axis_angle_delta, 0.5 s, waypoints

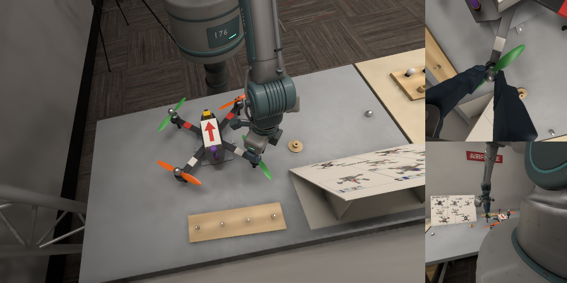R 658 -153 120, 1 -1 -100, -51 86 -1, 22. Base. Camera 846 -328 684, -45 10 -89, 45 89 -12

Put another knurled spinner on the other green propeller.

position: 1.2 -0.1 -0.2; rotation: 0.01 -0.01 -1.00 66.5; gripper: 0.1
base: 0.0 0.0 0.0
